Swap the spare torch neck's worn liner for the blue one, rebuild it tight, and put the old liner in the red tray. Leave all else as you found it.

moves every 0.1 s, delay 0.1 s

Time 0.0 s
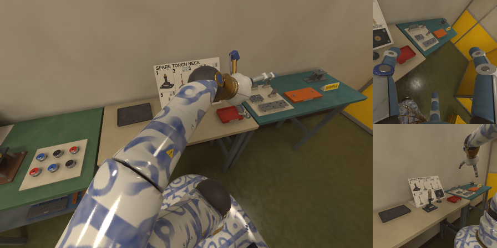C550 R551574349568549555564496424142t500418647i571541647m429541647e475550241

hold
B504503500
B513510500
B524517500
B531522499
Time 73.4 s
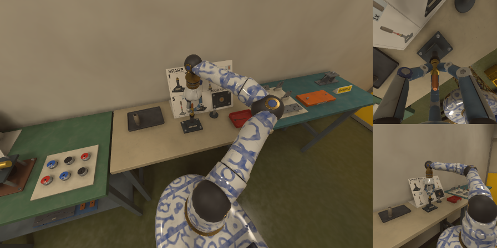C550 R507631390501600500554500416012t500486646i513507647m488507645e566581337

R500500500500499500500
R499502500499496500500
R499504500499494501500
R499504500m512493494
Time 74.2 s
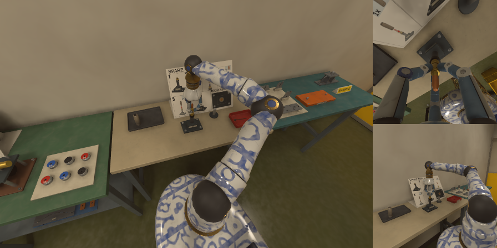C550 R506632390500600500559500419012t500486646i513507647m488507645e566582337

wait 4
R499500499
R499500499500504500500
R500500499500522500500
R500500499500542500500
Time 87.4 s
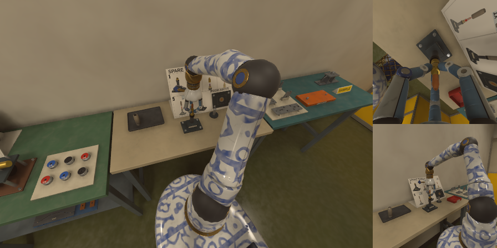C550 R507633389501600499593500537012t500486646i515507647m490506646e535544319

R500498501501554500500e489495496
R500498501501554500500
R501497501501554500500t500512494i485491491m513492492
R501497501501554500500
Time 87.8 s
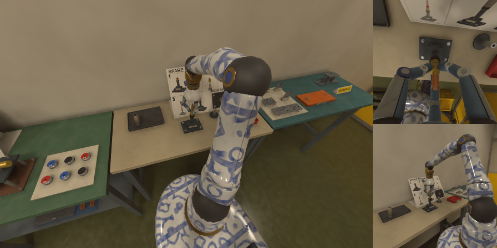C550 R506633389500600499594500466012t500485646i515507646m490506646e530542318

R501497501501553500500e491498498
R502497501501554499500
R502497501501540499500
R502497501500518500500
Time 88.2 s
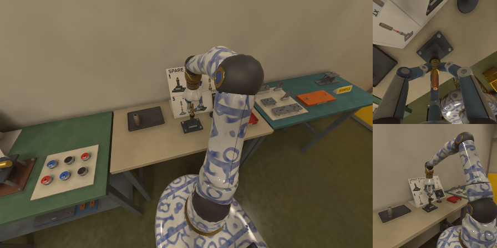C550 R506633390500600500545500411012t500485646i514507646m489506646e526541317

R503497500500504500500
hold
R500499500500500500500
hold
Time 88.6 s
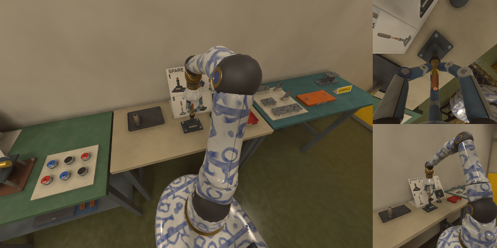C550 R506633390500600499543499410012t500485646i514508646m489506646e525541317

R501499500
hold
hold
R500500500
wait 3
R502498500t500508496i491493495m509495495
R503497500500498499500t500502499i498498499m502499499
R503497500500493499500t500499500i501500500m499500500
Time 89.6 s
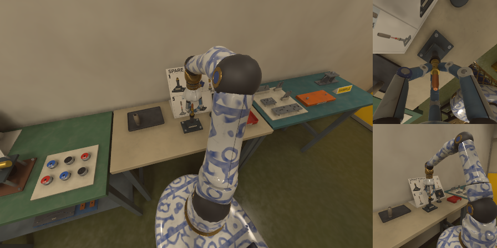C550 R506633389500600499544499410013t500485646i514508646m489506646e525541317

R502497501500486500500t500499500i501501500m499501500
R502498500500471500500t500499499i502501499
R501500500500456500500t500498499i503502500m500501499
R500500500500449500500t500496499i504503500m495503499e511503502
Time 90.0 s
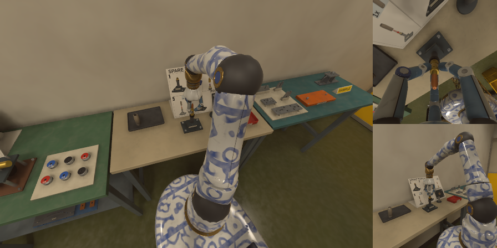C550 R507632390501600500571499430018t500482647i516508646m486507647e527541317

R500500500499449500500t500496500i502502500m495504499
R500500500499448500500i501501500
R500500500500448500500t500499500e512503502
R500500500500448500500m500501501
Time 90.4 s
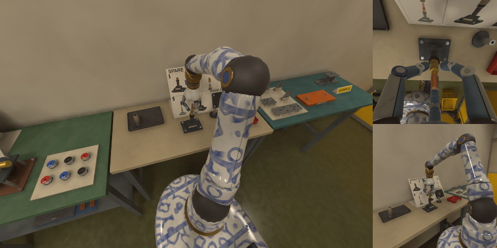C550 R506632390501600500600499502027t500478646i518511646m482510646e532542318

R500500500499449500500
R500500500499448500500e514506504
R500500500499449500500t500500501
R500500500499449500500e515507504
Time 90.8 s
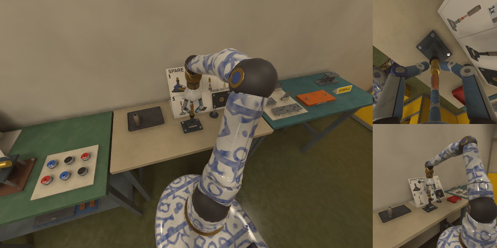C550 R507632390501600500569500572027t500478646i518511646m482511647e538544320

R499500500499449500500
R500500500500448500500e516509505
R500500500500448500500
R500500499499448500500
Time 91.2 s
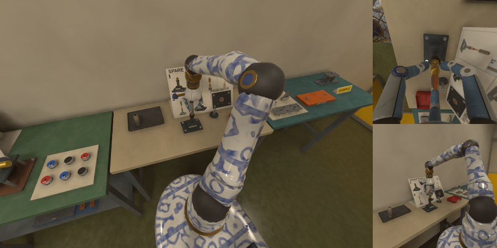C550 R506632390501600500498500600027t500478647i518511646m482511647e544548321

R500500500499448500500e517512507
R500500500499448500500
R500500500499449500500e516514508
R499500500500448500500
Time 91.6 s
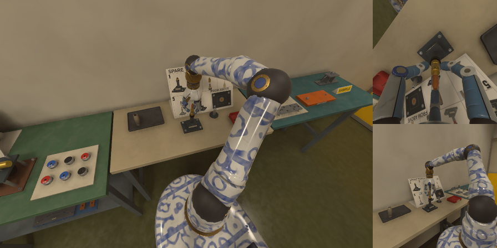C550 R506632390500600500427501568027t500478647i518511646m482511647e551554324

R500500500500448500500e515516508
R500500500499449500500
R500501500499449500500
R500501500500449500500e512517508
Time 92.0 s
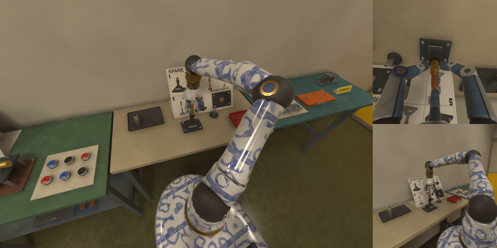C550 R507632390500600500400500496027t500478647i518511646m482511647e557560328

R500500500500448500500
R499500500500448500500e510518509
R499500500500449500500
R500500500500448500500
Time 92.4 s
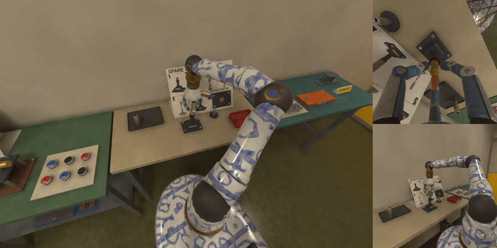C550 R506632390500600500433500426027t500478647i518511646m482511647e562568331

R500500499500448500500e507518508
R500500499499449499500
R500501500499453500500
R499500500500470500500
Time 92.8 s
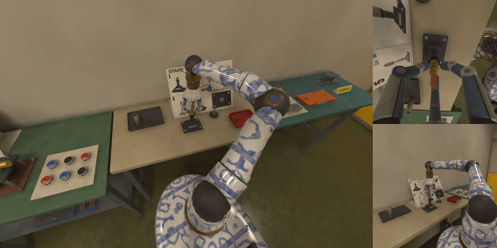C550 R507632390501600499505499400027t500478647i518511646m482511647e565575334

Re502505502
hold
hold
R500500500500500500500t500504500i499499501m503498500
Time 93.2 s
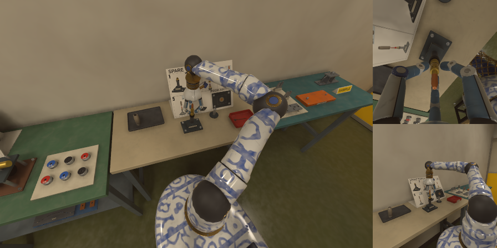C550 R506632390501600500522500402027t500478647i518511646m482511647e565576335

R500500500t500506500i497498501m505497500
Rt500506499i496498500
Rt500506500i495497500m505497500
Rt500501500i495497500m505497500
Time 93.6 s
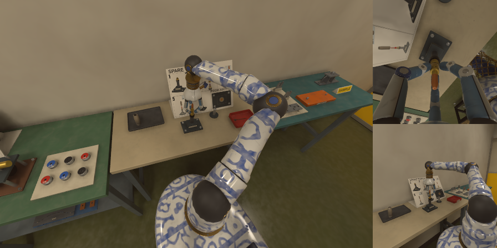C550 R506632390500600500522500402018t500483647i516509647m486509647e565576335

R500500499500504500500i495497500m505497500
R500500499500523500500t500504498i497498498m503498498
R501500500500543500500t500510496i491495495m508495495
R501500500500552500500t500515493i485493491m513492491e494484493
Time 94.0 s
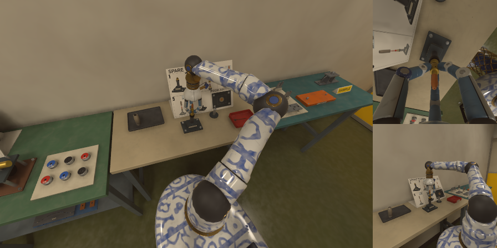C550 R506632390500600500498500400014t500483647i514507647m489507647e564573333

R501499500500554500500t500516493i484492491m516490490
R501499500501555500500m515490490e492483492
R501499499501555500500
R501499499500554500500t500514493
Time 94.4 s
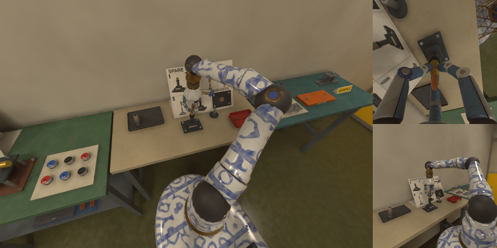C550 R507632390500600500425500433012t500485647i512507646m489507647e561565330

R501499499500555500500e489483493
R501499499500555500500
R501499499500554500500
R501498499500555500500e486483492
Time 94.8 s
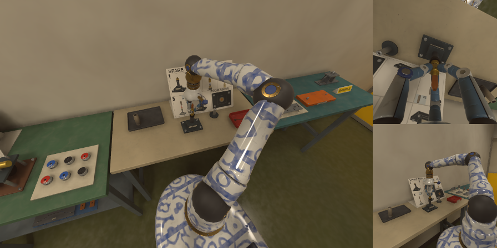C550 R506633390500600500401500511012t500486647i512508646m488508647e555557326

R501498499500554500500
R501498499500554500500
R500498499501554500500i486489491e484486492
R500498499501554500500
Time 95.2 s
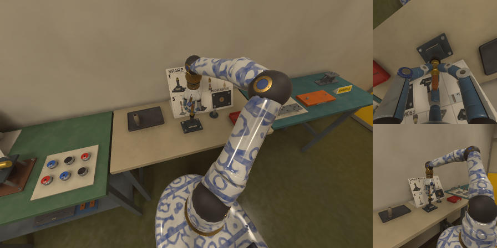C550 R507633390500600500441501581012t500486647i512508647m488508647e548551323

R501498499500554500500t500512494m516488489
R501498499500554500500e484489494
R500498499501554500500
R500498499501555500500e485491494
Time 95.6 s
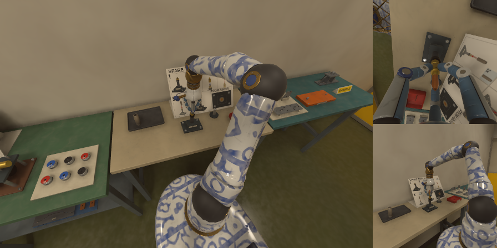C550 R507633390500600500519500598012t500486647i513507647m489508646e541546320

R500498499500554500500i484491490m515488490
R501498499500555500500
R500498500501554500500e486493496
R500498500501554500500
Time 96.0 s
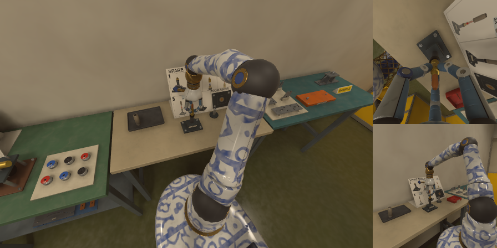C550 R507633390500600500590500543012t500485647i513507647m489507646e535543319

R501498499500554500500
R500498499500554500500e488496496
R500497500501554499500
R501497500501554499500
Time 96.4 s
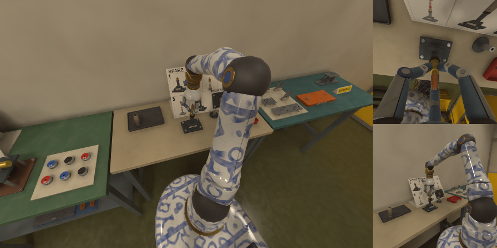C550 R506633390500600499596500472012t500485647i513506646m489507646e529541318

R501498500501550500500e492497498
R501498500500532500500
hold
hold
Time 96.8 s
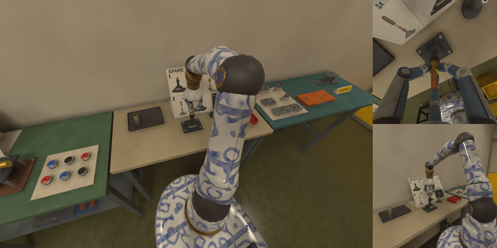C550 R506633390500600499564499423012t500485647i513507646m489507647e527541317

hold
Rt500507497i492496496m508494496
R501498500500498500500t500501500i499500500m501500500
R501498500500494500500t500499500i501500500m499500500
R501498500500487500500t500499499i502501499m499501499
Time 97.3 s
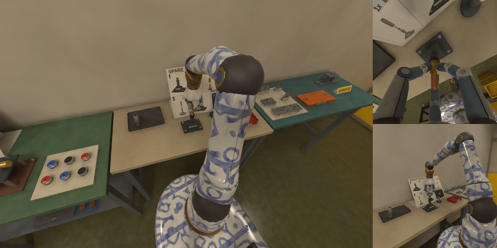C550 R506633390500600500567500425015t500483648i513507647m487508648e527541317

R501499500500473500500t500498499i502501499m499501499
R500500500500461500500t500498499i503502500m499501499
R500500500500455500500t500495500i504503501m495503500e510503502
R500500499499455500500t500496500
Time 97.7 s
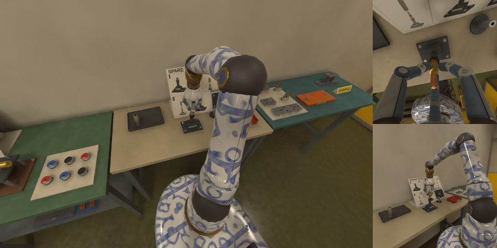C550 R507633390500600500595500469021t500480647i516509646m485509647e529541318

R500500499499455500500t500498500
R499500500500455500500e511504503
R500500500500455500500t500501500
R501500500500456500500
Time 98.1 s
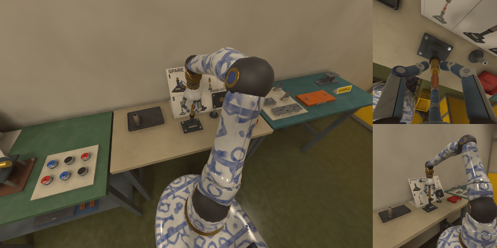C550 R506632390500600500593500537027t500478647i518510647m481511647e534543318

R500501500499456500500e512505504
R500501500499459500500
R500500501500474500500
hold
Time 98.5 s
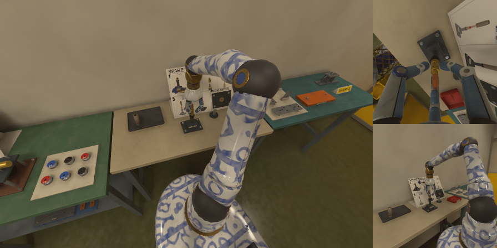C550 R507633390500600500559500581027t500479647i518510647m481511647e538545320

hold
hold
Rt500504500i497499500m503498500
R499500500t500506500i495497500m505497500
Rt500506500m505497500
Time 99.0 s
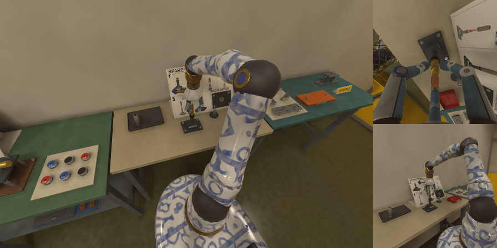C550 R506633390500600500559500581023t500481647i517510647m482510647e538545320

Rt500506500i495497500m506497500
Rt500502499i499499499m506497499
R500499500500501500500t500502499i498499499m502499499
R500500500500506500500t500507497i492495496m507496496
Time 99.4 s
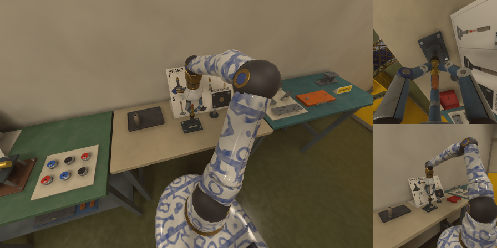C550 R506633390500600500559500581016t500484647i514508647m487508648e538545320

R500500500500512500500t500511495i487492493m512493493
R500499500500515500500t500511495i487492493m512493493
R500499500500516500500
R500499500500516500500i487494493e498499499
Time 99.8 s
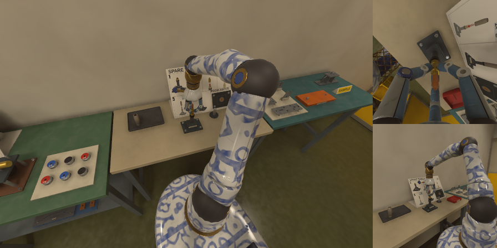C550 R506633390500600499575500567013t500486647i514507647m489508647e536544319

R500499500501516500500m510491493
R500499500501516500500i486495493m509491494
R500499500500515500500
R500499500500511500500i485495493m510490494
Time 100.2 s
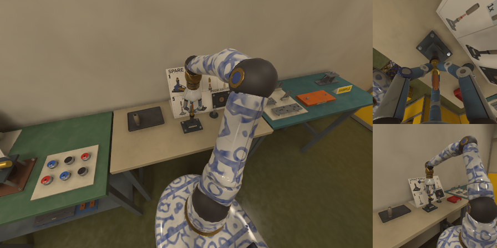C550 R506633390500600500587500549013t500486647i514506647m489509646e534543319

R500499500500507500500t500512494i483495491m511489492
R500500500500497500500m511488492
R500500500500494500500
hold
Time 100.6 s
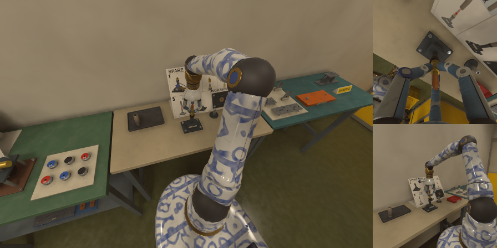C550 R506633390500600500588500547012t500486647i514506646m489508646e534543319

hold
hold
Rt501517491i476492486m518484487
R500500500500502500500t501520488i472490482m521482483
R500499500500506500500t501521488m521481483
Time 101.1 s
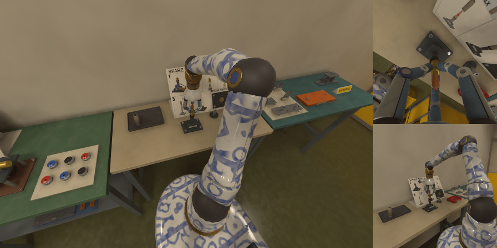C550 R506633390500600500589500546012t500487646i513506646m489508646e534543319

R500499500500511500500
R501499500500513500500t501520489
R501499500500513500500
R500499500500513500500
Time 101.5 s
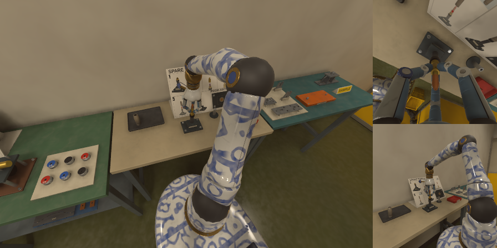C550 R506633390500600500595500530011t500487646i514506646m490508646e533543319

R500499500500512500500
R501499500500509500500i471491482m520480483
R501499500500507500500
R500499500501505500500
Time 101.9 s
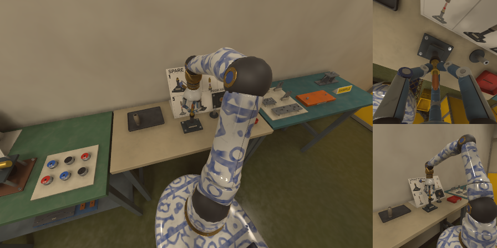C550 R506633390500600499599500516011t500487646i514505646m490508646e532542318

R500499500501504500500
R500499500500505500500t501520488i470493482m519479483
R501499500500505500500
R501499500500505500500
